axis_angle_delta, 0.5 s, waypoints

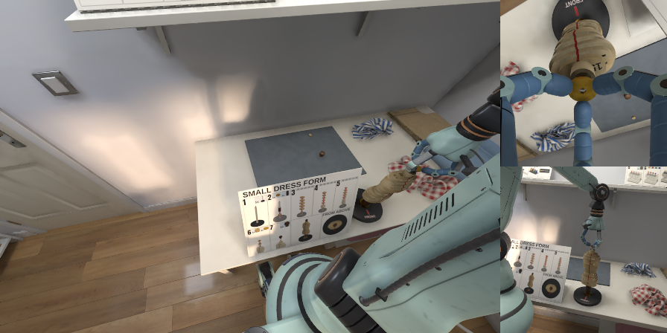R 208 -361 304, 2 1 -100, 82 57 3, 22, tips 0 -20 132, 17 8 133, -16 8 133. Base. Camera 42 194 725, 55 -13 -82, -22 -97 0

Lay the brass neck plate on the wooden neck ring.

position: -0.1 0.0 -0.6; gripper: 0.8; thumb: 0.0 0.6 -0.3; index: -0.8 -0.4 -0.6; middle: 0.7 -0.3 -0.5
base: 0.0 0.0 0.0
